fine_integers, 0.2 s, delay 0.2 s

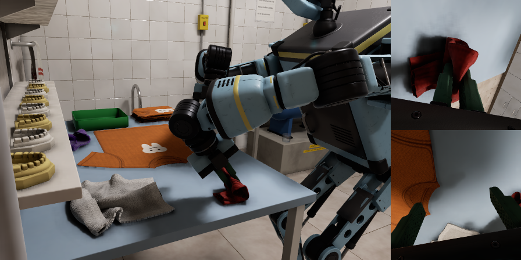R 503 -33 888, 19 16 -97, -66 75 -1, 90. L 517 188 798, -59 1 -81, -81 0 59, 10. Base. Camera 828 797 1129, -31 -91 -28, -95 32 3
50334,-3287,88782,-10221,27200,1192,8998,51684,18843,79825,18599,-18665,-6107,1041,0,0,0

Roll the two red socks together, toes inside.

50378,-3298,88765,-10221,27201,1200,8998,53370,19027,79134,17466,-17522,-7502,564,1,-1,0
